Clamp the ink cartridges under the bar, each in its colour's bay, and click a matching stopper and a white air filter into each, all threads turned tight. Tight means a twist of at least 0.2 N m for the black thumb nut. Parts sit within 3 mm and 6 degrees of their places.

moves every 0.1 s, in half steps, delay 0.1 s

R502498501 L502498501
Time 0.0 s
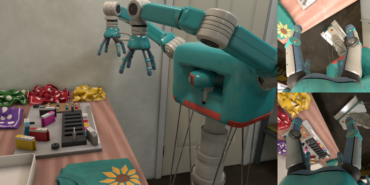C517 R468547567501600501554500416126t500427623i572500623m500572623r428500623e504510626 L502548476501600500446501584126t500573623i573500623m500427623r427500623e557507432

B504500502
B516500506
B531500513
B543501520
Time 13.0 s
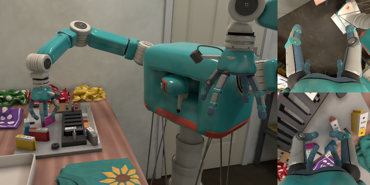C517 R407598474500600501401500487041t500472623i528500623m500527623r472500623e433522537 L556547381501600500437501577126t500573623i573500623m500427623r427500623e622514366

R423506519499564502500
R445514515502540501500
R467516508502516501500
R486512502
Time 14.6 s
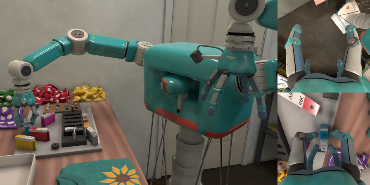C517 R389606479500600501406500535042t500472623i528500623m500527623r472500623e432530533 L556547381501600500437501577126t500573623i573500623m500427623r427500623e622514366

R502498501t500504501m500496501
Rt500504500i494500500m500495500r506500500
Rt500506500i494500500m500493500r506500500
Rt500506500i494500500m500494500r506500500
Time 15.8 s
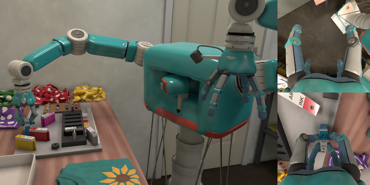C517 R390605479500600501406500535025t500481622i518500622m500519623r481500623e432530533 L556547381501600500437501577126t500573623i573500623m500427623r427500623e622514366

R554462499500462500500e504464525
R567474499500446500500e506466526
R570486498500436500500
R569494500500434500500
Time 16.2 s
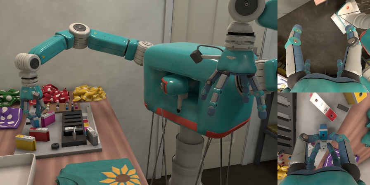C517 R399598478500600501401500511024t500481622i518500623m500519623r481500623e433523538 L556547381501600500437501577126t500573623i573500623m500427623r427500623e622514366

R570496498500432500500
R570496498501432498500
R570496498501432498500
R570498498500432500500e503492507
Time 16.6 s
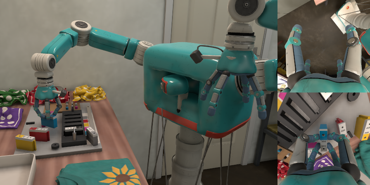C517 R414598478500600502408500461024t500481622i518500623m500519623r481500623e434521542 L556547381501600500437501577126t500573623i573500623m500427623r427500623e622514366

R570498498500432500500e503490502
R569500500501438498500e503490500
R566500497500446497500
R553504498498466499500
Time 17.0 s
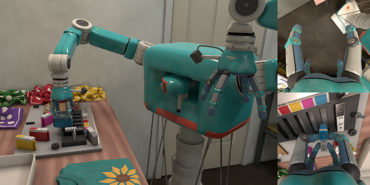C517 R429598477500600502438501422024t500481622i518500623m500519623r481500623e434519543 L556547381501600500437501577126t500573623i573500623m500427623r427500623e622514366

R537506499500484500500
R519502501
hold
R502498501
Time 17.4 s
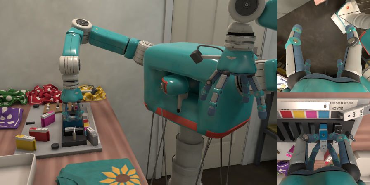C517 R437599476500600502452501412024t500481622i518500623m500519623r481500623e434519542 L556547381501600500437501577126t500573623i573500623m500427623r427500623e622514366

hold
hold
R502504501500502500500
R502512501498504499500
R502518501
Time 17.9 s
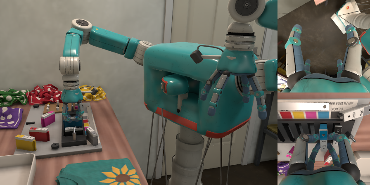C517 R437600476500600502451501413024t500481622i518500623m500519623r481500623e434519542 L556547381501600500437501577126t500573623i573500623m500427623r427500623e622514366

R499520502
R502520501
R502516501
R502508501
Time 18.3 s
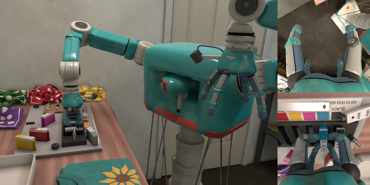C517 R437605476500600501450501413024t500481622i518500623m500519623r481500623e433522542 L556547381501600500437501577126t500573623i573500623m500427623r427500623e622514366

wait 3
R500498500t500505498i492500497m500492497r508500497
R500500500t500501500i499500500m500499500r501500500
Rt500499500i501500500m500501500r499500500
Rt500497500i502500500m500502500r498500500
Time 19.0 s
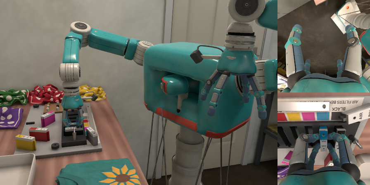C517 R437606476500600501450501413028t500479623i520500623m500520624r480500623e433522541 L556547381501600500437501577126t500573623i573500623m500427623r427500623e622514366

Rt500497499i503500499m500503499r497500499
hold
Rt500498500r498500500
Rt500501500i501500500m500501500
R502490501t500497501i505500501m500505501r496500501
R502476501
R489466509500506500500m500504500r496500500
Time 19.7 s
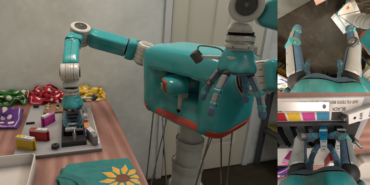C517 R437606476500600501450501413034t500476622i523500623m500524623r476500623e433522541 L556547381501600500437501577126t500573623i573500623m500427623r427500623e622514366

R465462525500514500500t500498500
R441466542502528501500
R423478553502542501500i501500500e507492549
R414490559500552500500e508496547
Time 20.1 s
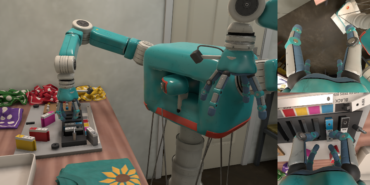C517 R430599481500600501441501419041t500473623i527500623m500527623r473500623e434520548 L556547381501600500437501577126t500573623i573500623m500427623r427500623e622514366

R413494561499554502500
R418498557502550501500
R426502553502544501500
R442510540500532500500
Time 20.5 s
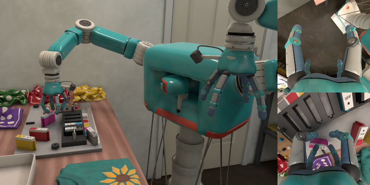C517 R412598494500600502415501447042t500472623i527500623m500528623r472500623e436520557 L556547381501600500437501577126t500573623i573500623m500427623r427500623e622514366

R465516525500516500500
R485514511
R495506504
hold
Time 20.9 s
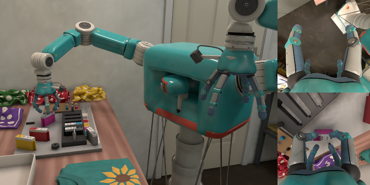C517 R403601500501600502408502461042t500472623i527500623m500528623r472500623e435523558 L556547381501600500437501577126t500573623i573500623m500427623r427500623e622514366

hold
hold
R503506502
R503514502
R503518502
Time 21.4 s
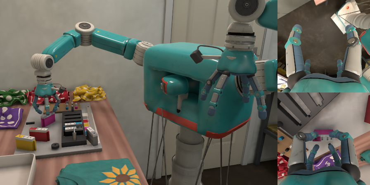C517 R403603500501600502408501461042t500472623i527500623m500528623r472500623e435523558 L556547381501600500437501577126t500573623i573500623m500427623r427500623e622514366

R502518501
hold
hold
hold
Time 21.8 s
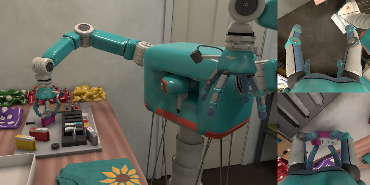C517 R403606500501600502408501460042t500472623i527500623m500528623r472500623e435525558 L556547381501600500437501577126t500573623i573500623m500427623r427500623e622514366

R502498501t500504500i496500500m500496500r504500500
R502500501i495500500r505500500
Rt500504500i495500500m500496500
Rt500504500i495500500m500495500r505500500
Rt500504500i495500500r505500500
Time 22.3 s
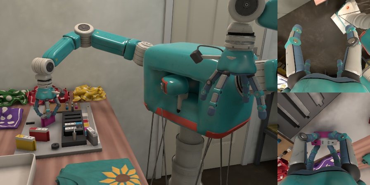C517 R403606501501600502408501461034t500477623i523500623m500524623r477500623e435525558 L556547381501600500437501577126t500573623i573500623m500427623r427500623e622514366

Rt500504500i495500500m500495500r505500500
Rt500501500i499500500m500498500r501500500
R500498500t500504498i493500497m500494497r506500497
Rt500508496i487500494m500488494r513500494
Rt500511495i483500491m500484492r517500492
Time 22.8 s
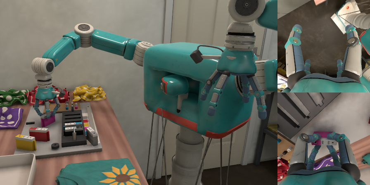C517 R403606500501600502408501460027t500480623i520500623m500520623r480500623e435525558 L556547381501600500437501577126t500573623i573500623m500427623r427500623e622514366

hold
Rr515500493
Ri485500493
hold
Rm500486494
R502494501
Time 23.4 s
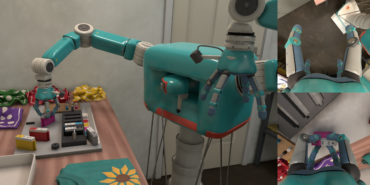C517 R403606500501600502408501460025t500481622i518500622m500519622r481500622e435525558 L556547381501600500437501577126t500573623i573500623m500427623r427500623e622514366

R502482501
R507468497500502500500
R527462490500520500500e508474503
R550464481500538500500
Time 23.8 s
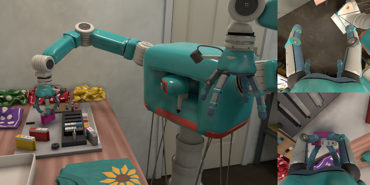C517 R404602500501600502407501463025t500481622i518500622m500519622r481500622e435524558 L556547381501600500437501577126t500573623i573500623m500427623r427500623e622514366

R563474476500554500500
R570486474500564500500
R571494472500568500500
R572498470500566500500
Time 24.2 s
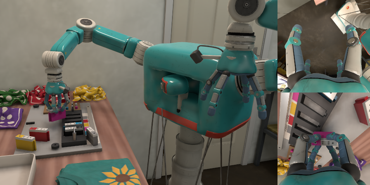C517 R418598494500600501400500503025t500481622i518500622m500519622r481500622e436519558 L556547381501600500437501577126t500573623i573500623m500427623r427500623e622514366

R568500473500562500500
R562500475500556500500e500486473
R548502480500538500500e500488476
R535506485498518499500
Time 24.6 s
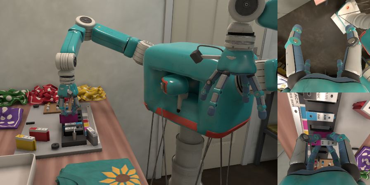C517 R431599488500600501410499544025t500481622i518500622m500519622r481500622e436516554 L556547381501600500437501577126t500573623i573500623m500427623r427500623e622514366

R518504496
R506500499500502500500
hold
hold
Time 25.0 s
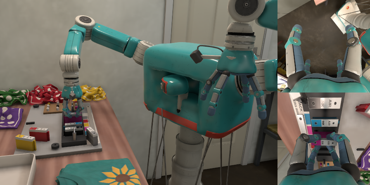C517 R435600487500600501413500549025t500481622i518500622m500519622r481500622e436516551 L556547381501600500437501577126t500573623i573500623m500427623r427500623e622514366

R500504500500498497500
R500512500
R501518498500498497500
R502520501
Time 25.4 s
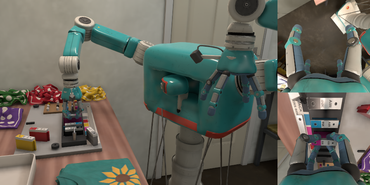C517 R434602486501600501412501548025t500481622i518500622m500519622r481500622e436516551 L556547381501600500437501577126t500573623i573500623m500427623r427500623e622514366

R502520501
R502516501
hold
hold
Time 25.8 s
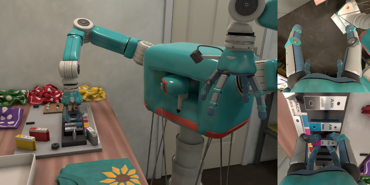C517 R435606486502600501412501548025t500481622i518500622m500519622r481500622e435519550 L556547381501600500437501577126t500573623i573500623m500427623r427500623e622514366

hold
R500500500t500505498i492500497m500493497r508500497
Rt500500499i499500500m500499500r501500500
Rt500499500i501500500m500501500r499500500
R502498501t500498500i503500500m500502500r498500500
Rt500497500m500503500r497500500
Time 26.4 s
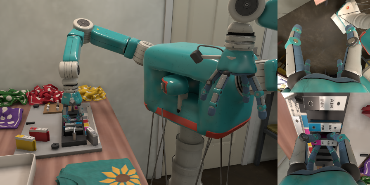C517 R434607486502600501412501548029t500479622i521500623m500521623r479500623e435519549 L556547381501600500437501577126t500573623i573500623m500427623r427500623e622514366

Rt500498500
Ri501500500
Ri502500500
R500488500t500496500i505500500m500503500r496500500
R500470500i505500500m500504500r496500500
R486460482499506502500
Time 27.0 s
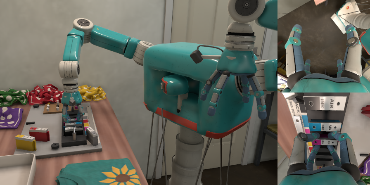C517 R434605486502600501412501548036t500475623i525500623m500525623r475500623e435519550 L556547381501600500437501577126t500573623i573500623m500427623r427500623e622514366

R462462453499516502500r498500500
R440472428500526500500e497496432
R429484413502534501500t500499500
R424490407500538503500
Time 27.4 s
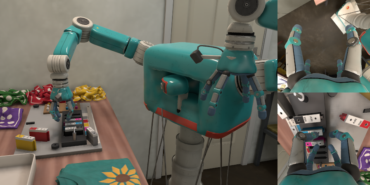C517 R425599475502600501420501560041t500473622i527500623m500527623r473500623e435517543 L556547381501600500437501577126t500573623i573500623m500427623r427500623e622514366

R424494407499540502500
R426498411499540502500
R430500416500536503500
R443506432500526503500
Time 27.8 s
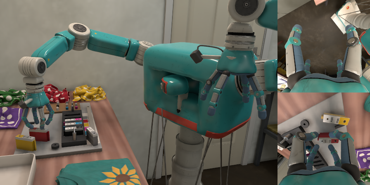C517 R409598455501600501440500580042t500472623i527500623m500527623r473500623e435523521 L556547381501600500437501577126t500573623i573500623m500427623r427500623e622514366

R461514455499514502500
R479516478498506503500
hold
R497498500
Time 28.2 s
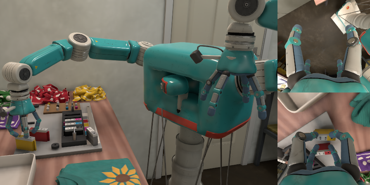C517 R402601447500600501448500586042t500472623i527500623m500527623r473500623e439533507 L556547381501600500437501577126t500573623i573500623m500427623r427500623e622514366

hold
R500498500500500500500
R502498501
hold
hold
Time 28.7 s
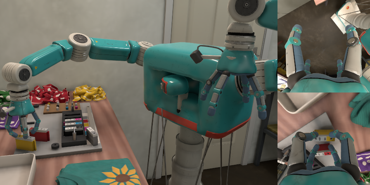C517 R401602447500600501448500586042t500472623i527500623m500527623r473500623e439533506 L556547381501600500437501577126t500573623i573500623m500427623r427500623e622514366

R500504503
R500514503
R502518501
R500516500
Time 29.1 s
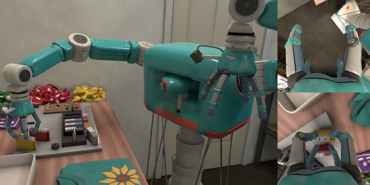C517 R401603447500600501448499586042t500472623i527500623m500527623r473500623e439534506 L556547381501600500437501577126t500573623i573500623m500427623r427500623e622514366

R500508500
hold
hold
R502498501t500503500i496500500m500497500r504500500
R502500501i495500500m500496500r505500500
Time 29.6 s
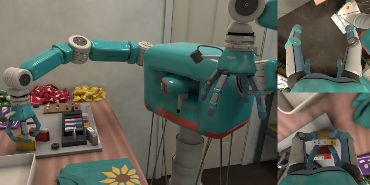C517 R401606447500600501448499586042t500472623i527500623m500527623r473500623e439535506 L556547381501600500437501577126t500573623i573500623m500427623r427500623e622514366

Rt500503500r505500500
Rt500504501i495500500m500496501r505500500
Ri495500500m500496501r505500500
Rt500504500i495500500m500495500r505500500
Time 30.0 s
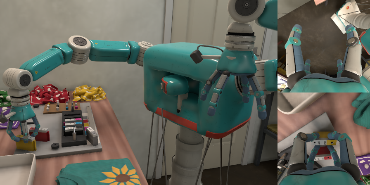C517 R401606447500600501448499586034t500476623i522500623m500524623r478500623e439536506 L556547381501600500437501577126t500573623i573500623m500427623r427500623e622514366

Rt500505500i495500500m500494500r505500500
Rt500503499i496500498m500495498r505500498
Rt500507497i489500495m500489495r511500495
Rt500511494i484500491m500483491r517500491
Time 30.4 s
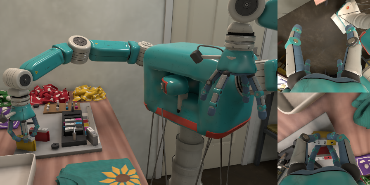C517 R401606447500600501448499586028t500479624i520500624m500521624r481500624e439536506 L556547381501600500437501577126t500573623i573500623m500427623r427500623e622514366

Rt500511494i483500491
Rt500510495i484500492
hold
hold
R502480501
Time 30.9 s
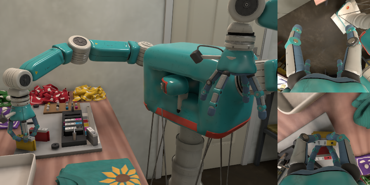C517 R401606447500600501448499586025t500481622i518500622m500519623r482500623e439536506 L556547381501600500437501577126t500573623i573500623m500427623r427500623e622514366

R503460502500504500500
R506438509500522500500
R510428517500542500500
R518442530500558500500e495442538
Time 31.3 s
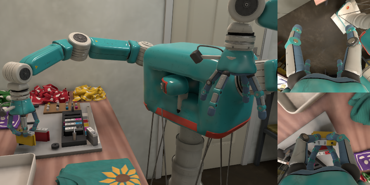C517 R402599447500600501454499589025t500481622i518500622m500519623r482500623e439531508 L556547381501600500437501577126t500573623i573500623m500427623r427500623e622514366

R525466540501568498500e495446548
R530482548501574498500
R532492552501574498500
R533496553501574498500
